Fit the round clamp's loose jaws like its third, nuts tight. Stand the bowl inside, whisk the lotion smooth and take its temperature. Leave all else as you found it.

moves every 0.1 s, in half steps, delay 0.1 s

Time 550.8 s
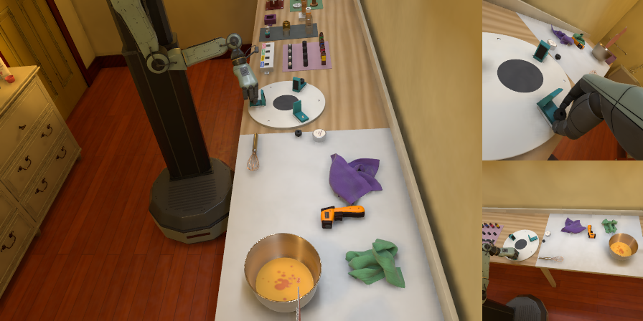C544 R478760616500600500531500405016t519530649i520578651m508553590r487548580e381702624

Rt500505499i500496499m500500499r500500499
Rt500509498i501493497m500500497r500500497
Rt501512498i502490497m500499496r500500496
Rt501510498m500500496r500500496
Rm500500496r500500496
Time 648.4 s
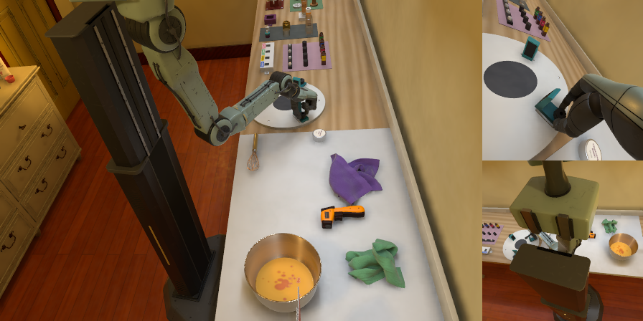C544 R531760579500600500579500561011t520535649i521578650m508552582r486549573e450700495

hold
Rm500500496r500501497
hold
Rm500501497r500501497
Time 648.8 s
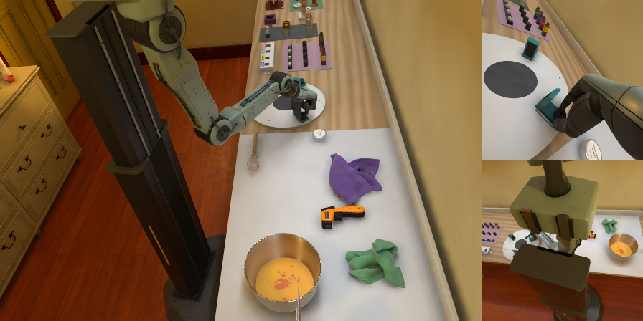C544 R531760579500600500579500561011t519535649i520578650m509553578r486550570e450700495

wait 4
Rt501509498i501491498m500500501r500500501
Rt500499500i500501500m500500502r500499502
Rt499495500i500505500m500500503r500499503
Rt494496500i505504500m500500503r500499503
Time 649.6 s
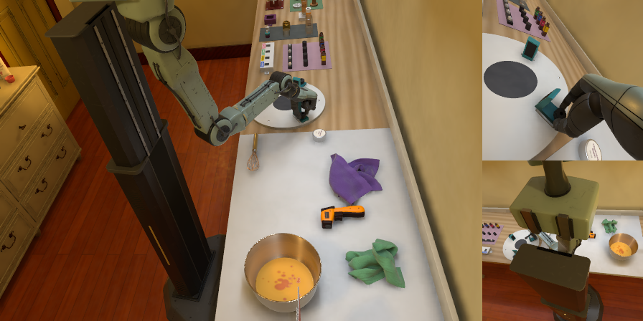C544 R531760579500600500579500561014t519534649i520580650m509553578r486550569e450700495

Rt488501500i512499500m500500503r500500503
Rt483507500i516494500m500500503
Rt485509500i514491500r500500502
Rt494509500i506491500m500500502
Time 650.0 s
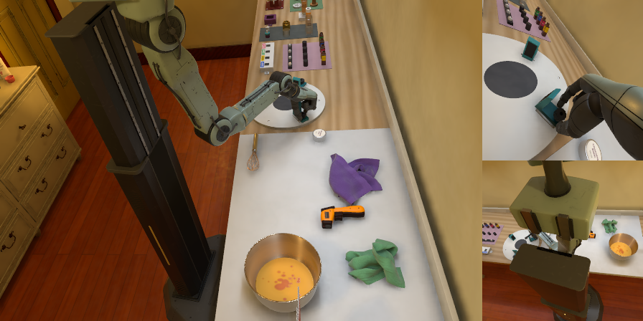C544 R531760579500600500579500561010t501536649i537577651m509553582r486550573e450700495

Rt504511499i498490498
Rt510512499i494488497r500500501
Rt510507500i494492498m500500501
Rt510505500
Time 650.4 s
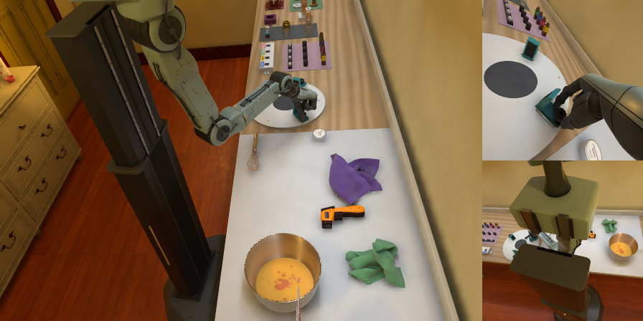C544 R531760579500600500579500561000t503543649i537570650m508553583r486550574e450700495

Rt510505499i494493497r500500501
Rt511506499i494493497m500500501
Rt511506498i493493497
Rt513507498i493493497
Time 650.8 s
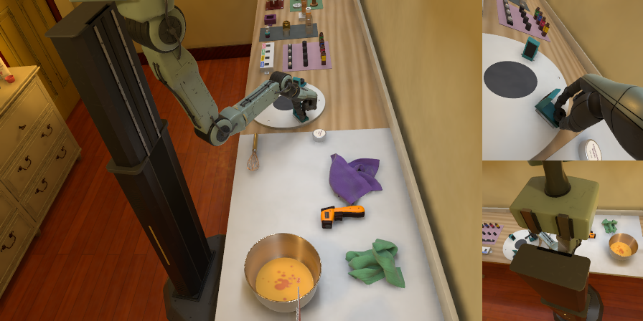C544 R531760579500600500579500561005t506540649i533573651m508553584r486550575e450700495

Rt513508497i493492496
Rt513510497i494491497
Rt511511497i495490497
Rt506499500i496501500
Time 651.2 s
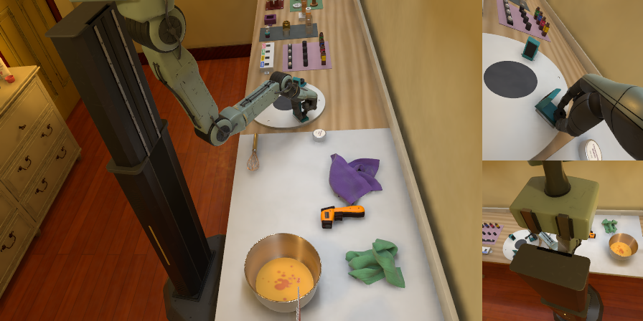C544 R531761579500600500579500561011t515535649i524577651m508553584r486550575e450700495

Rt504497500i498503500
Rt502495500i499505500
Rt498497500i503503500
Rt491500500i509500500
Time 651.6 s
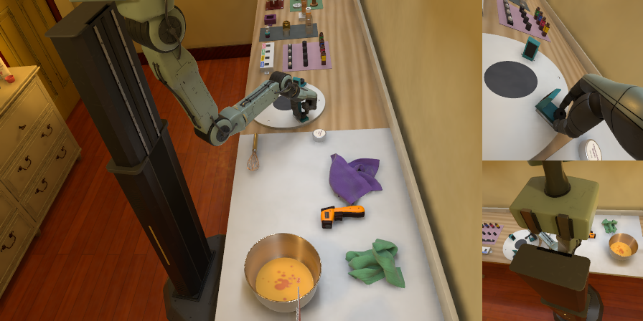C544 R531760579500600500579500561017t519531649i521582651m509553584r486550575e450700495

Rt485505500i515495500
Rt484509500i515492500
Rt490510499i509491499
Rt500510499i501491498
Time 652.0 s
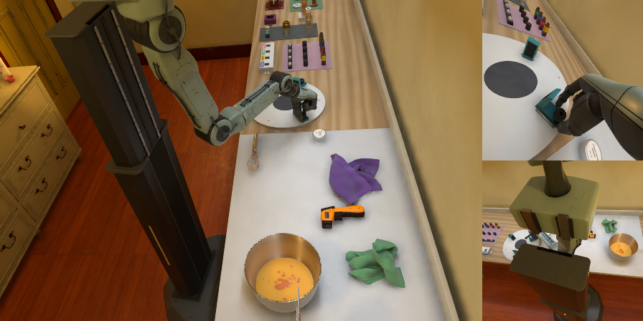C544 R531760579500600500579500561009t502536650i538576651m508553584r486550575e450700495

Rt507511499i495489498
Rt509511499i493489497
Rt510506500i495492498
Ri495493498
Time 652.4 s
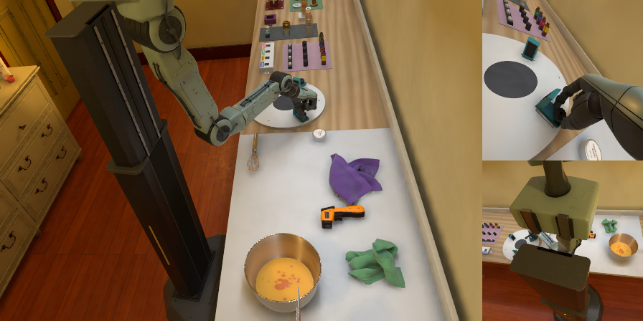C544 R531760579500600500579500561000t502543649i536571650m508553584r486550575e450700495

Rt512505499i494494497
Rt513505499i493494497
Rt514506498i492494497
Rt515507498i492493497
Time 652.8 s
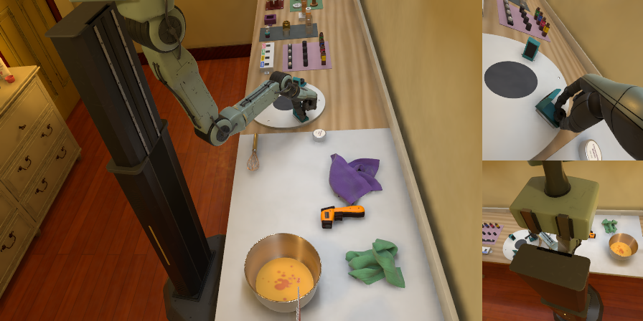C544 R531760579500600500579500561005t506540649i532574650m508553584r486550575e450700495

Rt515508498i492492497
Rt515509498i494491497
hold
Rt509497500i497503500
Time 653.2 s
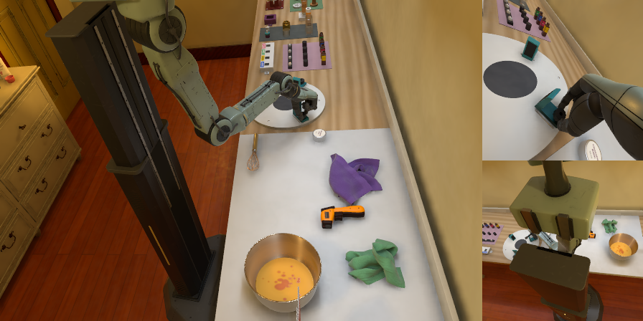C544 R532761579500600500579500561009t511537648i522577650m508553584r486550575e450700495

Rt508494500i498506500
Rt505495500i500505500
Rt495498500i506502500
Rt487503500i513497500
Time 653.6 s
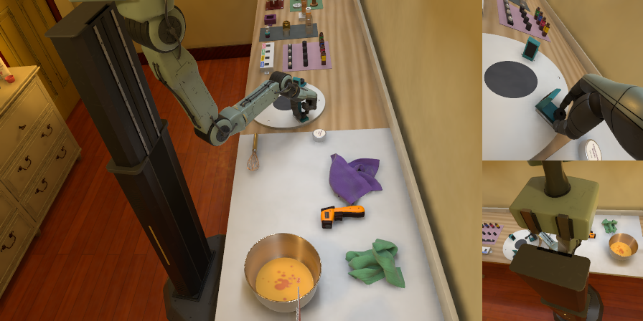C544 R531760579500600500579500561018t518531648i521583650m509553584r486550575e450700495

Rt483508500i516492500
Rt487510500i512491500
Rt496510500i504491499
Rt505511500i497490498
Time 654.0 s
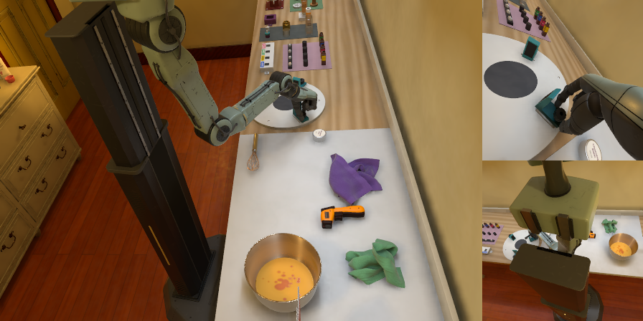C544 R531760579500600500579500561006t500539649i539575651m509553584r486550575e450700495

Rt510511499i494489497
Rt510506500
Rt510506500i495493498
Rt510505500i494493498
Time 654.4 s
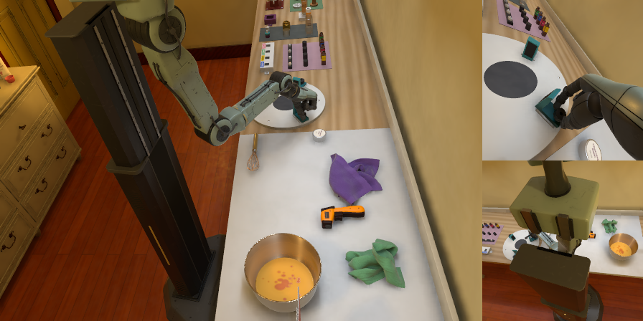C544 R531760579500600500579500561000t503543649i536571650m509553584r486550575e450700495

Rt511505499i493494498
Rt514505498i493494497
Rt515505498i492494497
Rt516506498i492493497
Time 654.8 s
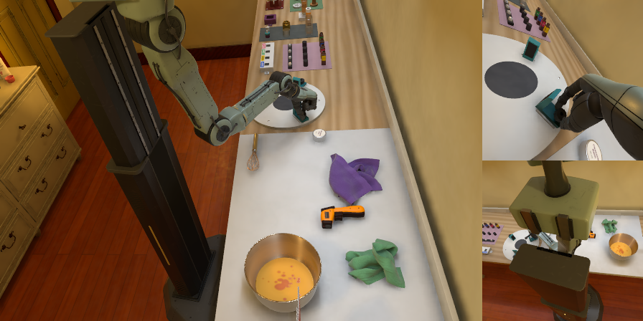C544 R531760579500600500579500561004t505540648i531574650m509553584r486550575e450700495

Rt517507498i493492497
Ri495491497
Rt511508498i498491497
Rt509502500i499497499
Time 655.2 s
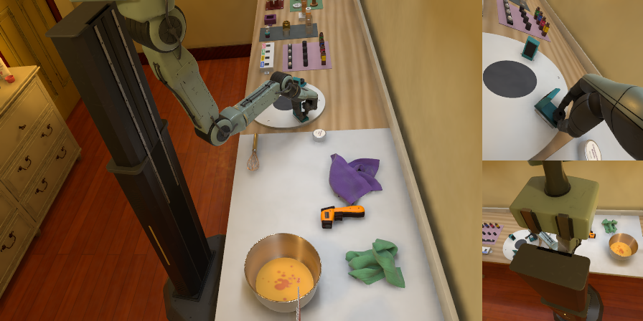C544 R532761579500600500579500561008t511537648i522577650m509553584r486550575e450700495

Rt508495501i499504500
Rt508493501i499506500
hold
hold
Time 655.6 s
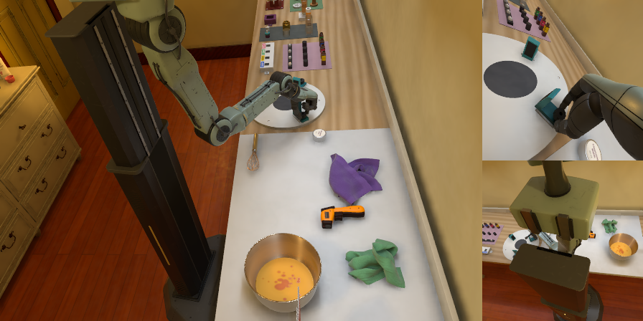C544 R531760579500600500579500561017t518532649i520582650m509553584r486550575e450700495

hold
hold
Rm500500501r500500501
Rm500499504r500499503
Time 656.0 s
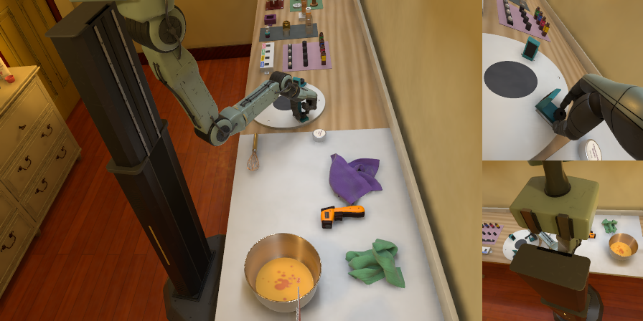C544 R531760579500600500579500561019t519530649i520583650m509553585r486550575e450700495

Rm499499505r500499504
Rt501502500i500498500
Rt501505500i500495500
Ri500495500
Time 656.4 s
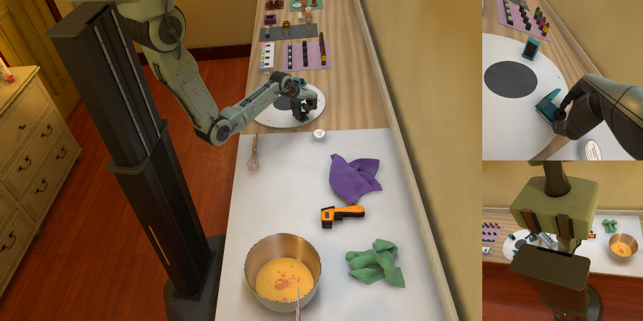C544 R531760579500600500579500561014t520533649i520580650m508552589r486549579e450700495

Rt500504500i500495500
Ri500496499
Rt501514496i502484495m500500498r500500498
Rt502525492i504474491m500500496r500500496
Rt503530489i505470489
Rm500500496r500500497
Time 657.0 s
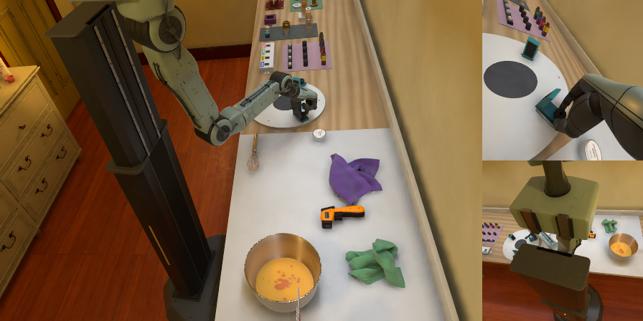C544 R531760579500600500579500561010t519536648i521577650m508552586r486549576e450700495

R500498500500512500500t503530489i505470489m500500496r500500497
R500498500500526500500t504530489m500500496r500500497
R500498500500532500500m500500496r500501497
R500498500500532500500m500500496r500501497
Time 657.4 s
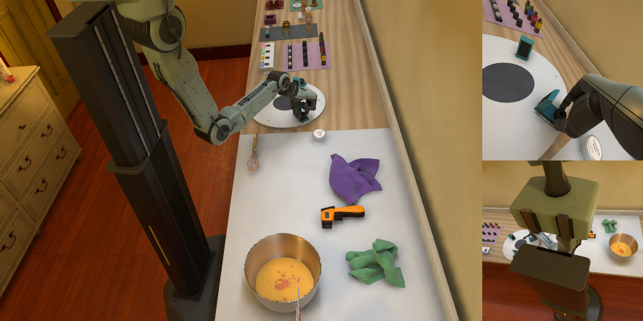C544 R531760579500600500588500548010t516536648i520577650m508553581r486549572e450700496

R501498498500532500500
R501498498498532499500t510530489m500500497r500501497
R501498498498534499500
R498498499500534500500t512530489m500501498r500501498
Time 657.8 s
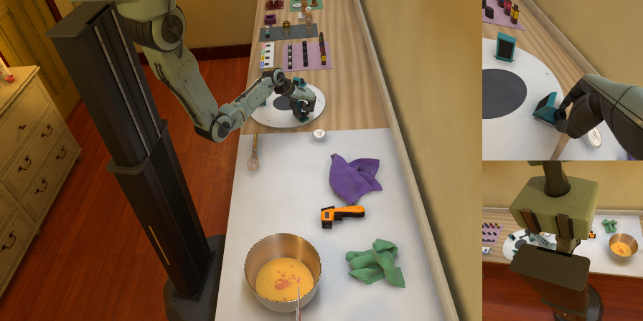C544 R532760579500600500597500526009t514536648i521576650m508553577r486550569e450699499

R499498502500532500500
R499498502499532502500t513531489i505472489m500501499r500501499
R498498504499532502500
R498500504500532500500
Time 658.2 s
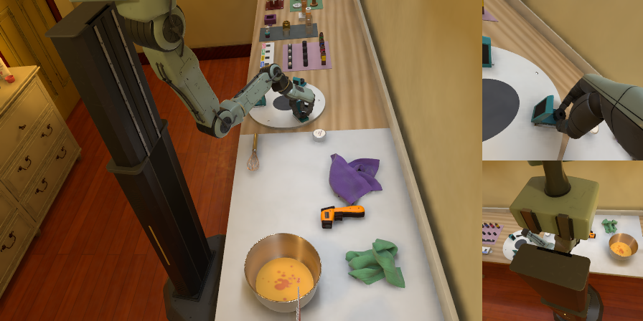C544 R532760579500600500600500502010t512536648i521576650m508554576r486551568e452698504

R497498501500522500500t516531488
hold
hold
Rt518531489
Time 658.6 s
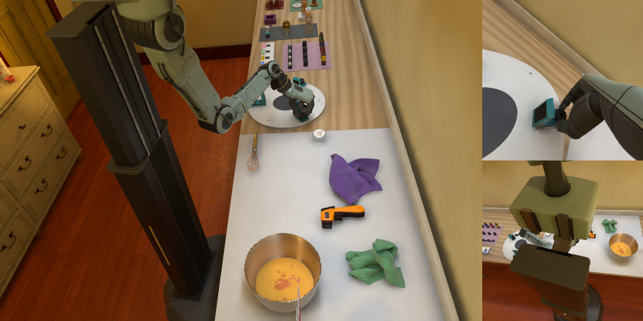C544 R532760579500600500600500493010t512536647i521576650m508554576r486552567e452697506

Rt514525492i503478492
Rt505510498i501491498
Rt499500500i500501500
Rt499499500
hold
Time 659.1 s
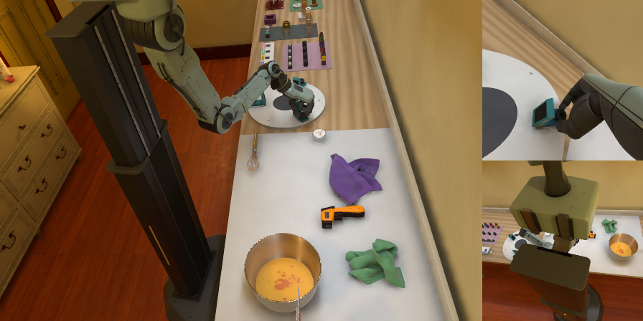C544 R531760580500600500600500493012t511534648i521579650m508554576r486552567e452697506

Rt501499500i500500499
Rt501497500i500501500
Rt503492500i499505500m500499503r500499503
R500500500t505493501i498508500m500499508r500498507
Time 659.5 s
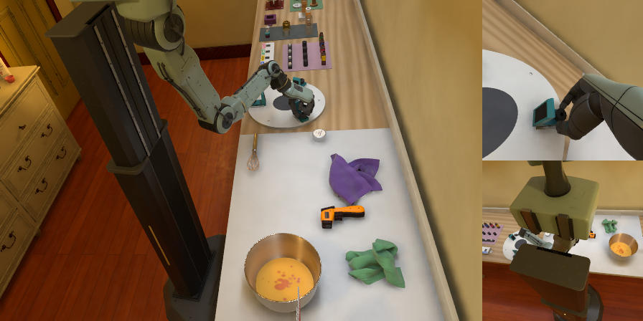C544 R531760579500600500600500492019t513529648i521582650m508553578r486551569e452697506

Rt505495501m500498509r500497508
Rt504499501i499502500m500499508r500498508
Rt503500500m500500506
R500498500m500500503r500500503
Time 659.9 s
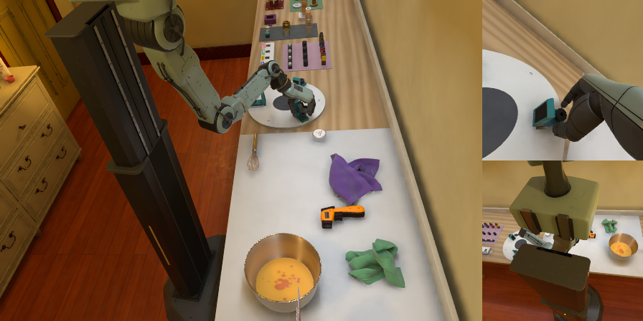C544 R531760579500600500600500492023t518527649i520587650m508552587r486548578e453697506

R500484500m500501502
R500466500r500500501
R500450500m500501501
R500440500
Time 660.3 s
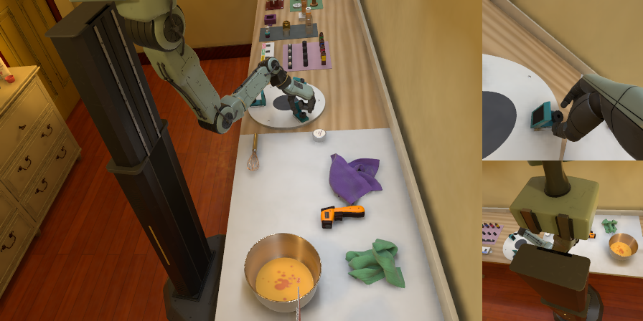C544 R531752580500600501600500492023t519527648i520586650m508552589r486548579e452697506

R500446500
R500460500
R500480500
R500494500
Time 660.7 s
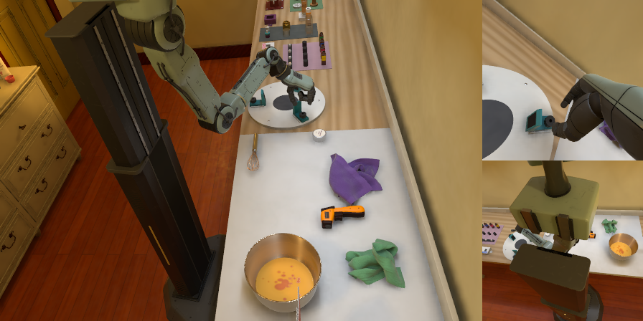C544 R531745579500600501600500492023t519527648i520586650m508552589r486548579e453697506

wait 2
Rt500499500i500501500m500500501
Rt500492502i501510502m499501512r500499505
Rt500478502i502519502m498510535r500501526
Rt501468500i505530500m497542554r498529557
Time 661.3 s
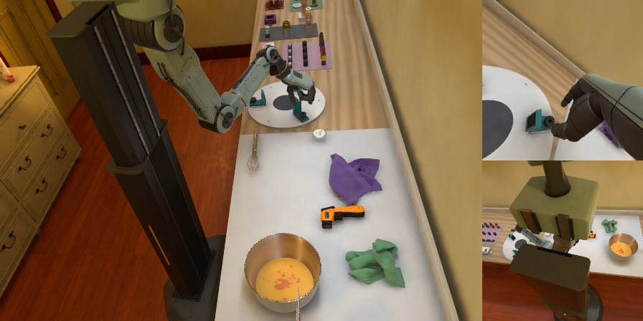C544 R531745579500600500600500492038t519517650i521597652m507553605r487546588e453697506

Rt501473498i504527497m497568545r497560558
Rt501481497i505518497m499559523r497574535
Rt500491498m500530505r500551508
Rm501512500r501520499
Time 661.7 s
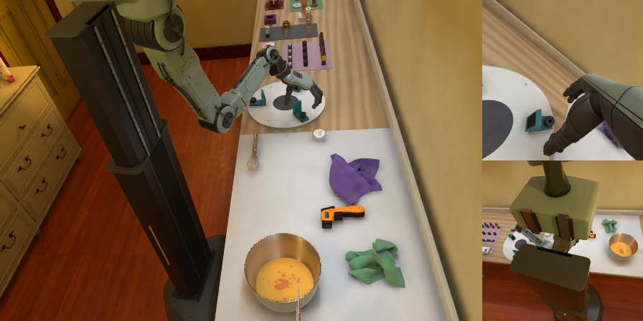C544 R531745579500600500600500492115t520488648i526625649m505621651r483619647e453697506

Rr501507499
R501498487t500503501i500495501m500498499r500497500
R502496461499500502500t500506501i500491501m500491499r500493500
R502494431500502504500t500509501i500490501m500489500r500489500
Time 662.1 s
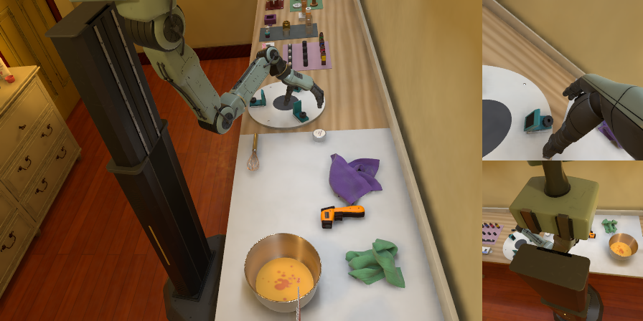C544 R532744574499600500600501492107t520492649i527617650m505618650r484618646e452698504

R502490400499502506500t500510500i501490500m500490500r500490500
R504488382501502507500t500510500i501490500m500490500r500490500
R503490377501502507500t500511500i500490500m500489500r500489500
R503490377499502508500t500511500i500491500m500489500r500489500
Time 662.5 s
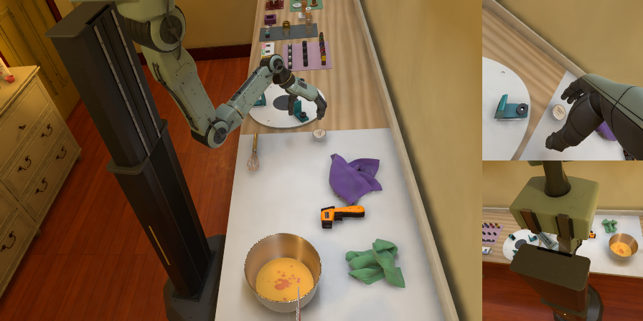C544 R532742552495600501599505491084t520503649i527606650m505607650r484607646e445701490

R503490377499502508500t500511500i500490500m500489500r500489500
R505490378499504506500t500510500i500490500m500489500r500489500
R505490378499504506500t500510500i500490500m500489500r500489500
R503488379499502506500t500510500i500490500m500490500r500495500
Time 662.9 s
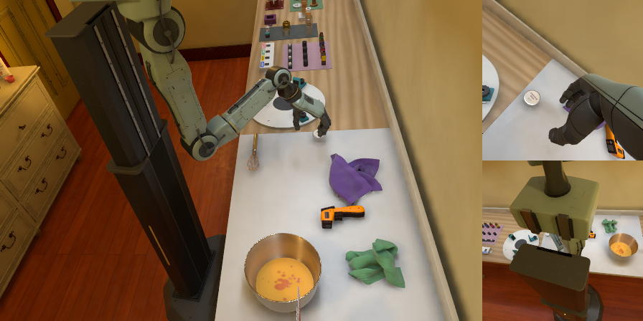C544 R533740525489599502599511489057t520517649i527594650m505592650r484592646e437702480

R501488383499502506500t500509500i500494500m500495500r500495500
R500490384499502508500t500499500m500499500r500496500
R499490386499502508500t500509498i500492498m500496499
R499490388498502505500t500501500i500498500m500498500
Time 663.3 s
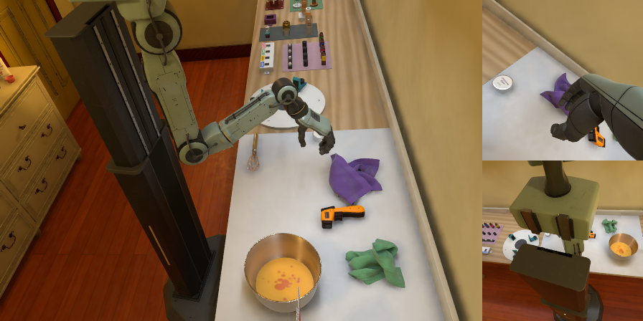C544 R533737499483599503598517488044t520523649i527586650m505587650r484587646e433702478

R500490389498502505500t500501500i500499500m500499500
R499490388499504508500t500509499i500496500m500497500
R498488385499504508500t500501500i500501500m500501500
R496488385499502508500m500501500
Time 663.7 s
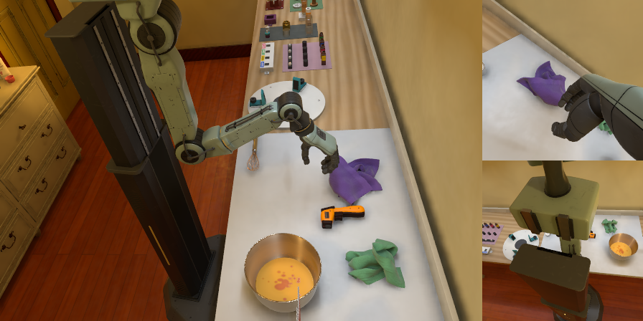C544 R532735474479598504597522486033t520531648i527582650m505584650r484586646e435702479

R495488382499502508500
R496486378499502508500
R494486378499502508500
R493486377500502509500
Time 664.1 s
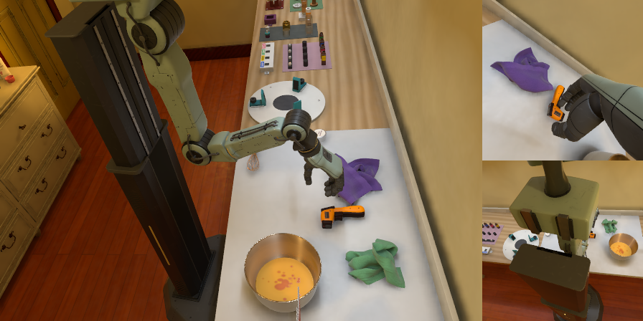C544 R531732447473596505595527485040t520527648i527585650m505586650r484586646e444702475

R490488378500502511500
R490486378498502510500
R490486378499502508500
R490486378500502509500
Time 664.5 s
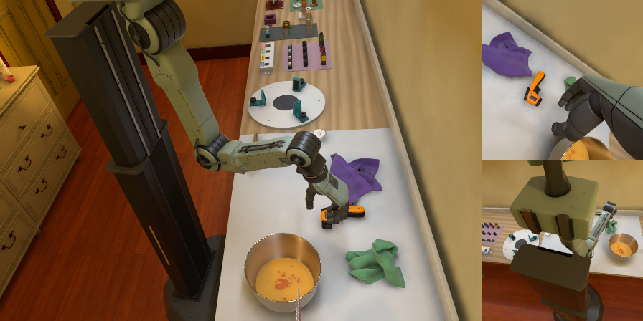C544 R528729420467594507593534484040t520527648i527585650m505586650r484586646e455699463

R490486378500502509500
R490486378500502509500
R490488382499502508500
R491492391499502508500
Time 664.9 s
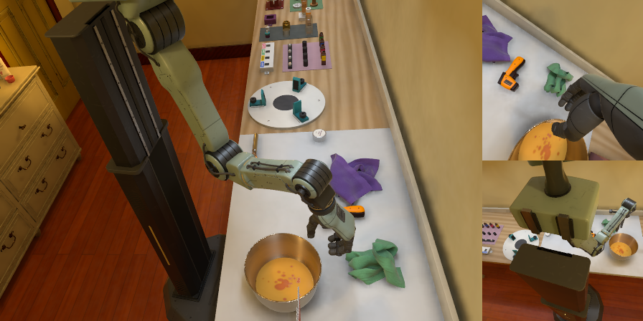C544 R526726394461592509590540483040t520527648i527585650m505586650r484586646e465692447

R493512425
R497534466
R499532493497500501500
hold
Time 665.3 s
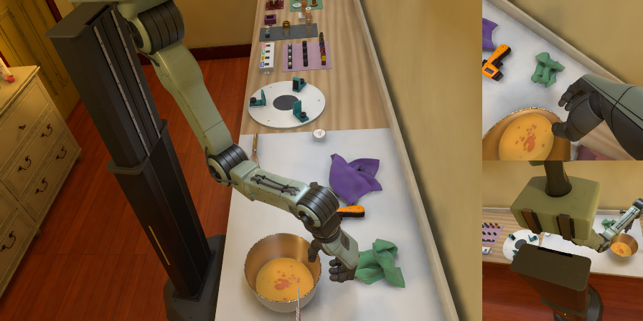C544 R524731383458591509589543483040t520527648i527586650m505586650r484586646e467689441

R501502503
hold
hold
hold
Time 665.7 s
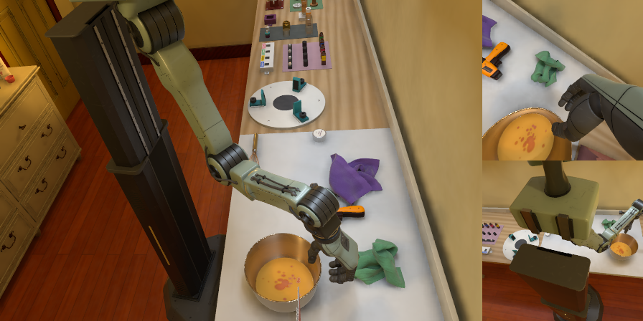C544 R525731383458591508589542482040t520527648i527585650m505586650r484586646e466690441

hold
R497522503
R491544505
R489556504
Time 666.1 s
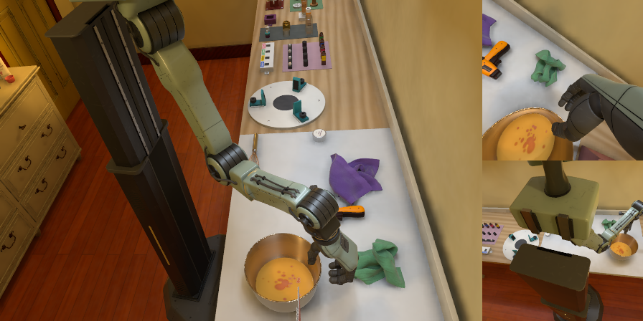C544 R523737384458591508589542483040t520527648i527586650m505586650r484586646e465691442

R493558501
R495558502
R495558502t500501500i500498500m500499500r500498500
R495552502t500505500i500495500m500495500r500494500
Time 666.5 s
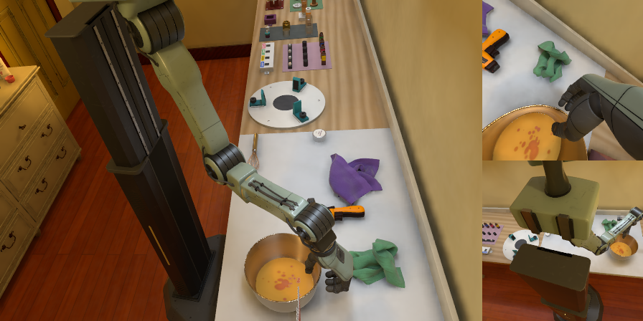C544 R522749384458590509589543483039t520527648i527585650m505586650r484586646e463692444

R497542501i500495500
R498524499t500504500i500495500m500495500r500495500
R500508500t500499500i500499500m499500500
Rt500507499i500496499m500498500
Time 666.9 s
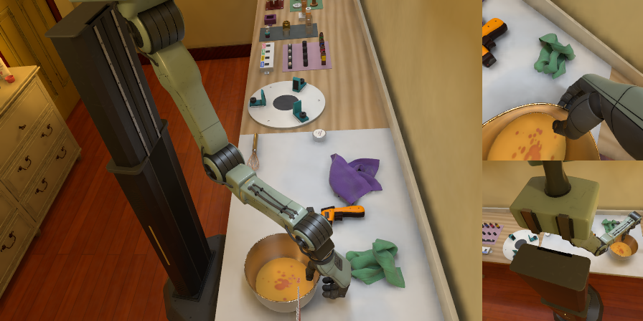C544 R522755384458591508589542482029t520531648i527579650m505580650r484579646e462692445

Rt499500500i500499500
Rt500503500i500498500m500496500r500498500
Rt500502500i500497500m500495500r499495500
Rt500503500i500495500m500495500r499494500
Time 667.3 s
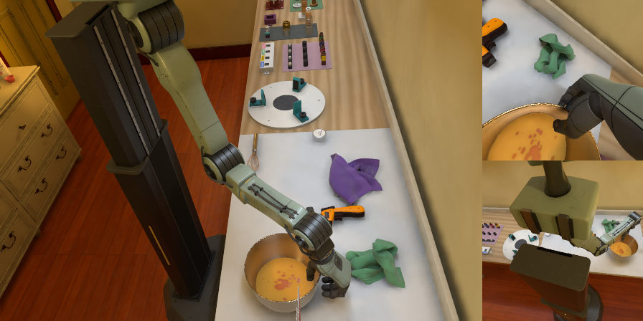C544 R522755384459591508589542482022t520535648i527576650m505576650r484576646e462693445

Rt500503500m500495500r500494500
Rt500503500i500496500m500495500r500494500
Rt500503500i500495500m500495500r500494500
Rt500503500i500495500m500495500r500494500
